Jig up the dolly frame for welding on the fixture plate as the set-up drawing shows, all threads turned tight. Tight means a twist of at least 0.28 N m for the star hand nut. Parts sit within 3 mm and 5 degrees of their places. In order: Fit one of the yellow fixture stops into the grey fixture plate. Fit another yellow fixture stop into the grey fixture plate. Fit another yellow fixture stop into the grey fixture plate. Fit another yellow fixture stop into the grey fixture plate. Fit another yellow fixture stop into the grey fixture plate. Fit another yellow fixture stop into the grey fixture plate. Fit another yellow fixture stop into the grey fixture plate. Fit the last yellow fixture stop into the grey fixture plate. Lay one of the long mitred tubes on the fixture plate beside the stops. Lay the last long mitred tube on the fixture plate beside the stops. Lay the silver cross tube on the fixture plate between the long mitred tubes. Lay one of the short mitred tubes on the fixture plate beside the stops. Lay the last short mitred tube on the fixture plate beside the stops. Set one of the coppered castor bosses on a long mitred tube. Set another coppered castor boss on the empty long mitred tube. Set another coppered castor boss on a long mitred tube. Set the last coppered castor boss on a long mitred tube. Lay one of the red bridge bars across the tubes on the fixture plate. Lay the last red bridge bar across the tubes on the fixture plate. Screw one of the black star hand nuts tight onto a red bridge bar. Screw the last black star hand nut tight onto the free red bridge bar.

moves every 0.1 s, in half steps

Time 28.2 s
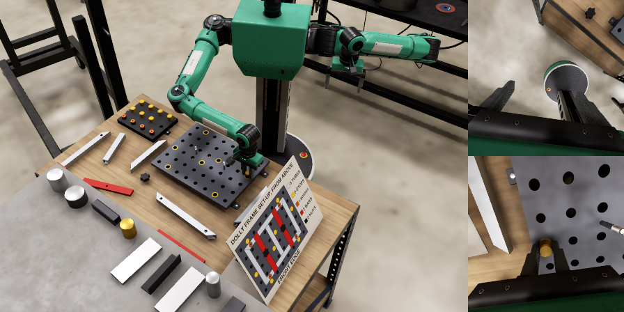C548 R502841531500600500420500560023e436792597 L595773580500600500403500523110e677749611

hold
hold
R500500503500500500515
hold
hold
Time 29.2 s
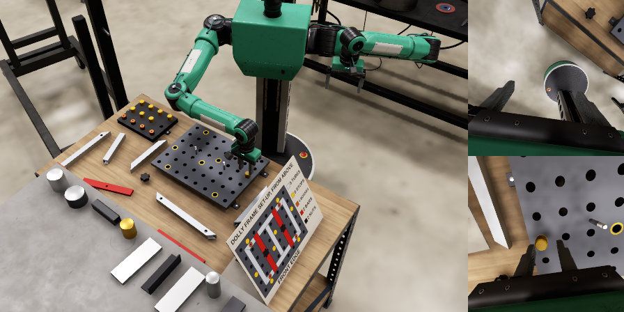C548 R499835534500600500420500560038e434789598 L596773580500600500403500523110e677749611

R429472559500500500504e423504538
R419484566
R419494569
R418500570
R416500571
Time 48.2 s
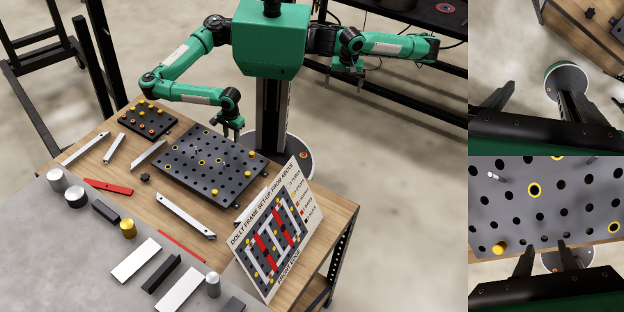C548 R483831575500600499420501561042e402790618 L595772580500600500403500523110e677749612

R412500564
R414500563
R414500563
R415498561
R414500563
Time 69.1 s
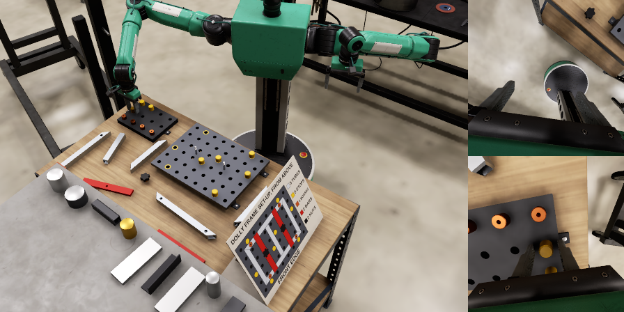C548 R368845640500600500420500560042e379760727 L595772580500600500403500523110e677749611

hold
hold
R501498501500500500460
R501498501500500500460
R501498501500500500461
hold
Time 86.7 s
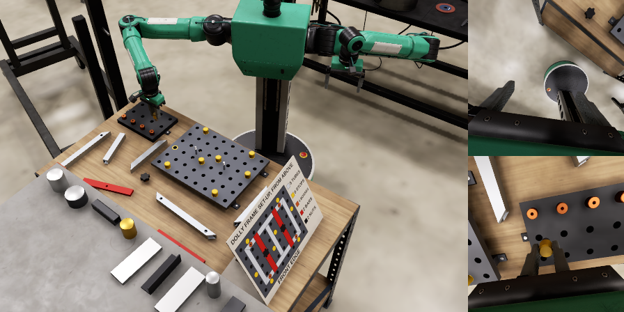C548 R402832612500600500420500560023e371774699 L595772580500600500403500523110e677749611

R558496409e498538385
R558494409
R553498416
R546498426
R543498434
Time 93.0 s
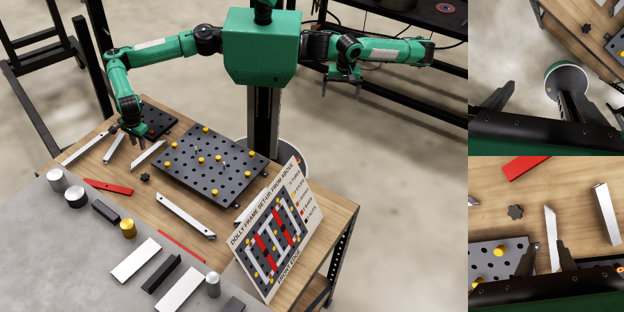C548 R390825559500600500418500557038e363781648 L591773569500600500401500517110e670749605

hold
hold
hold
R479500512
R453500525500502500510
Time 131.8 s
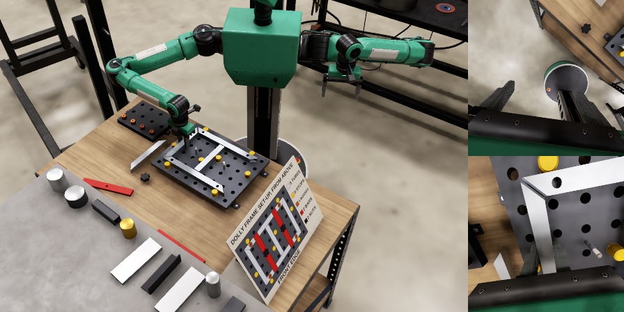C548 R434840576500600500580500440025e366787639 L591772569500600500401500517110e670749605

hold
hold
hold
R500486503
R500464503e499482496
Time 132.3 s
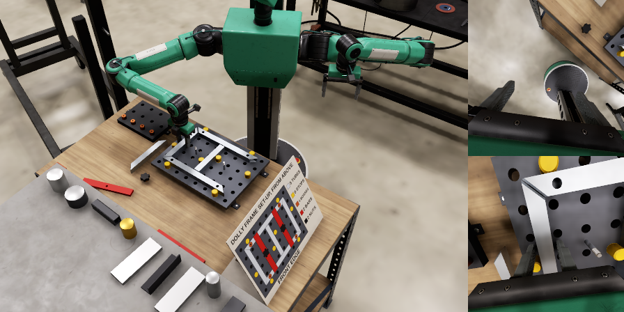C548 R434839576500600501580500440038e366787639 L591772569500600500401500517110e670749605

R489440499
R472424494
R448426490500502500510
R423444485
R405466481
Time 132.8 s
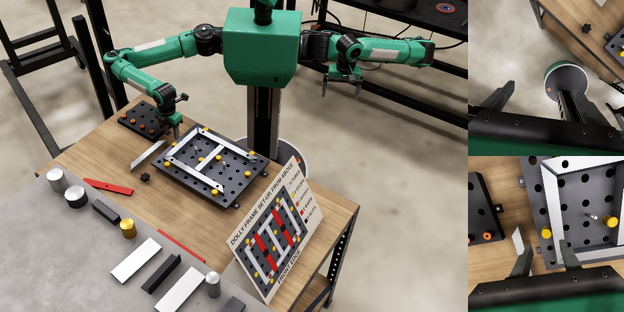C548 R420822573500600500579500439048e363780644 L591773569500600500401500517110e670749605

R398480479
R398490479
R401496480
R414500482498502501500
R435500486
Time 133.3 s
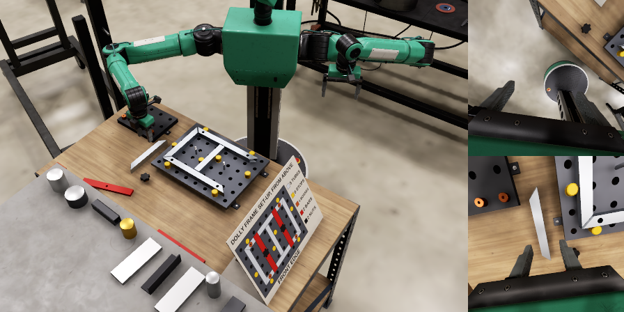C548 R395821568501600500579500438048e361777653 L591772569500600500401500517110e670749605

R461498493
hold
R498498501
hold
hold
R504524505
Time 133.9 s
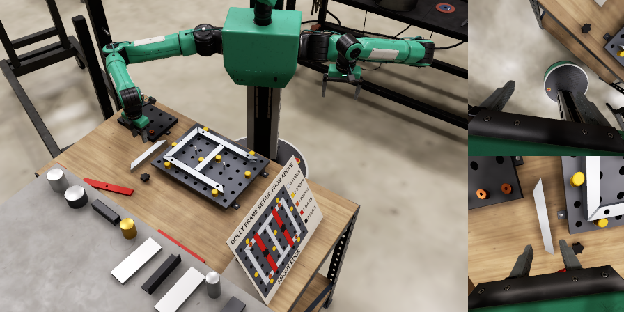C548 R391821567500600500579500438048e361777654 L591772569500600500401500517110e670749605

R505550509
R506576511e499508508
R506588511
R505584509
R504570505
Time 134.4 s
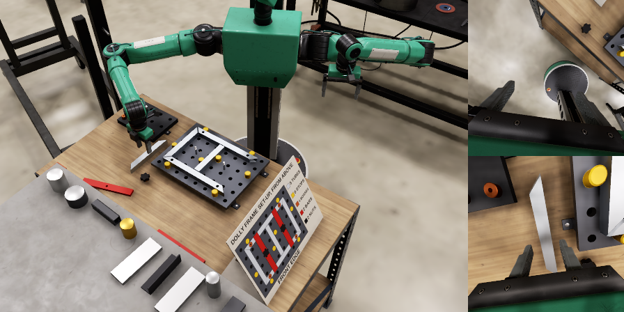C548 R392841569500600500579500438048e361780656 L591772569500600500401500517110e670749605

R501554502
R501542502
R501524502
hold
hold
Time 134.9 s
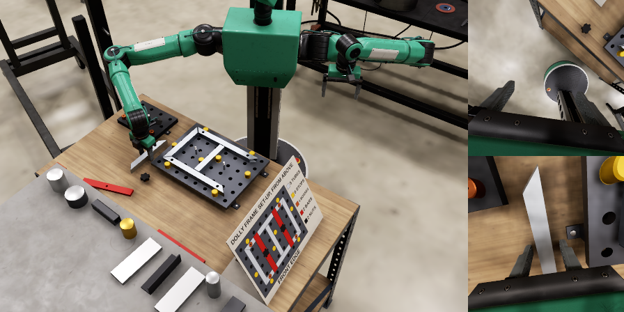C548 R393850569500600500579500438048e361783656 L591772569500600500401500517110e670749605

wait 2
R501498502500500500460
R501498502500500500460
R501498502500500500460
R500498503500500500473
R501494502
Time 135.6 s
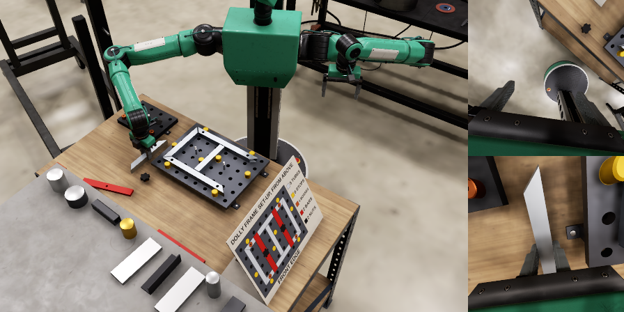C548 R393850569500600500579500438025e361783656 L591772569500600500401500517110e670749605

R501474502
R504448499
R516422495
R535408490
R558414479
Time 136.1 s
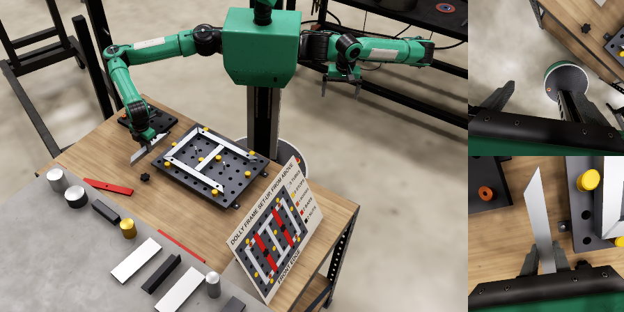C548 R396836567500600500579500438025e361781654 L591772569500600500401500517110e670749605

R574432471
R589452467e518498424
R595468465
R598482462
R601492462
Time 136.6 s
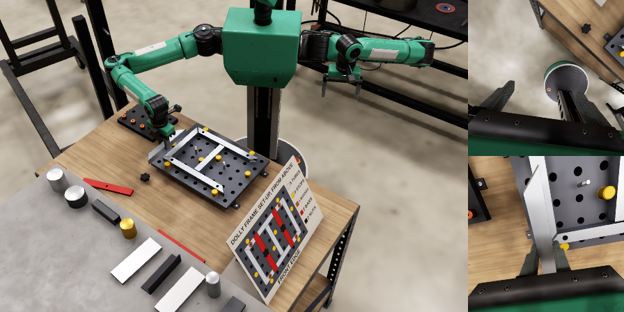C548 R419825558500600500579500438025e367781633 L591772569500600500401500517110e670749605

R601494462
R601494462
R599496464500498500500
R601496462
R599496461
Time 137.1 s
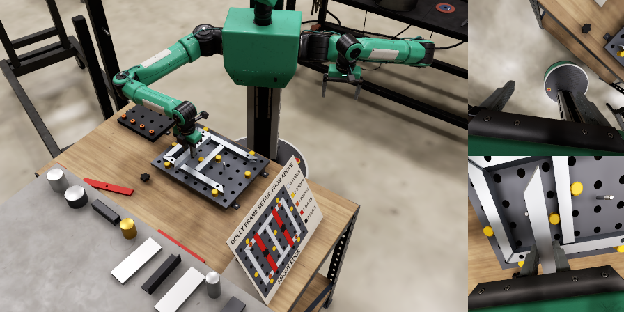C548 R447825547500600501579501439025e381785610 L591772569500600500401500517110e670749605

R598496462
R596494463
R599494464e573494431
R599496464497498500500
R595498465
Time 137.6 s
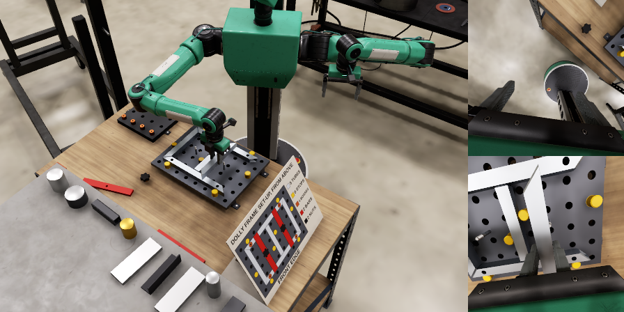C548 R474825536500600500579501439025e400785591 L591773569500600500401500517110e670749605

R589506467
R579516470
R553528480
R525532490
R506520498
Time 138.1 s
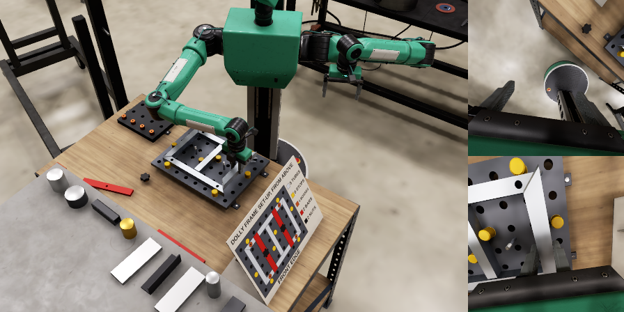C548 R491831529499600500580501439025e416787581 L591773569500600500401500517110e670749605

hold
hold
hold
hold
hold
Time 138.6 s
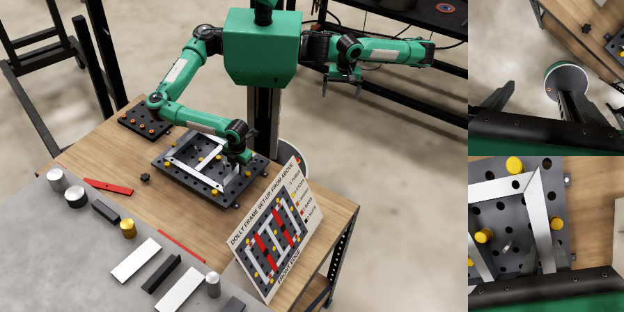C548 R492832529500600500580500440025e416788581 L591773569500600500401500517110e670749605

R495496504
R494496502
hold
hold
hold
R501502504
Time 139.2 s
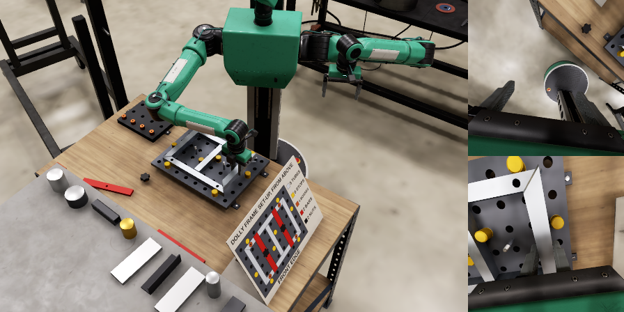C548 R491832528500600500580500440025e416788582 L591773569500600500401500517110e670749605

R503510503502500499500
R501514502
R498512501
R498512501
R500516503
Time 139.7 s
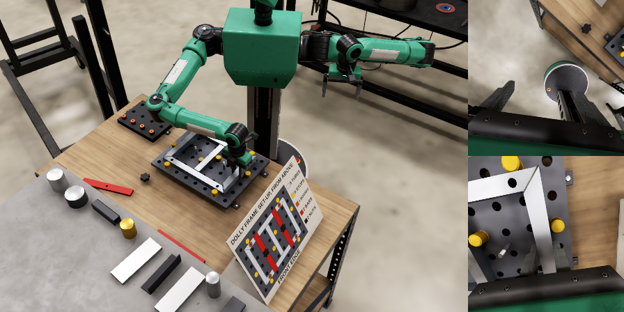C548 R492836528500600501580500439025e416790582 L591773569500600500401500517110e670749605

R500520503
R500520503
hold
R497500503
hold
hold
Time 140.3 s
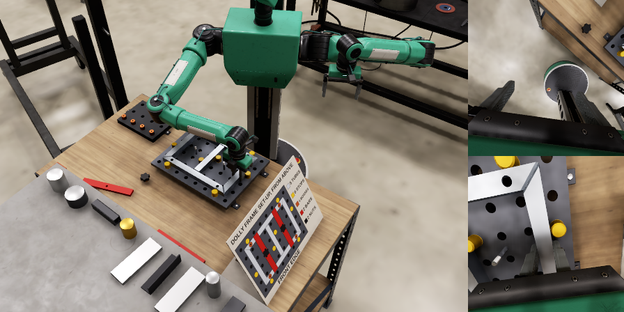C548 R492840528500600501580500440025e416792582 L591773569500600500401500517110e670749605

R497502503500500500513
hold
hold
hold
R500484503
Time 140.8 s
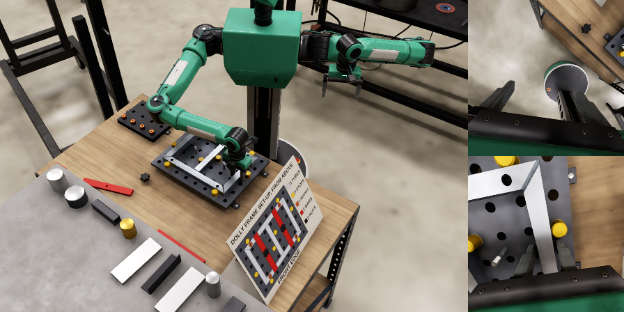C548 R492841528500600501580500439038e416792582 L591773569500600500401500517110e670749605

R500460503
R486440511500490500500
R464432529500470500500
R441438545500454500500
R426456558500442500500
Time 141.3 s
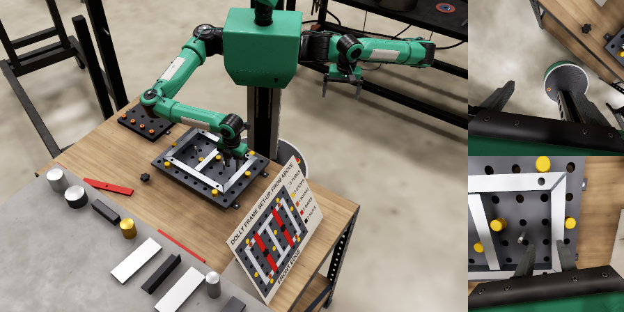C548 R485827533500600500590500456038e409785585 L591773569500600500401500517110e670749605

R421474561500436500504
R421484561500436500500
R421490561501436502500
R421494561501434502500
R423496560503434500500
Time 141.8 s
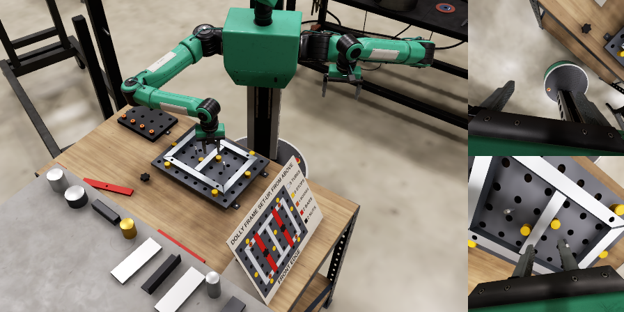C548 R464823549500600500599500515042e388783601 L591773569500600500401500517110e670749605

R421498561502434499500
R420500560500434500500
R423500560501436502500
R423498560501436502500
R423498560500436500500
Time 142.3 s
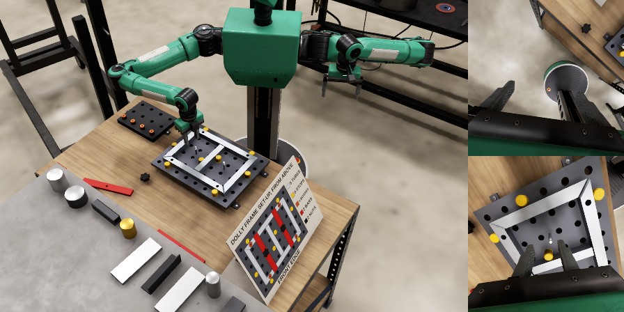C548 R443822565500600500572500569042e372781623 L591772569500600500401500517110e670749605

R423500560500434500500
R423500560501434502500
R423500560501434502500
R423500560501434502500
R424498559500436500500
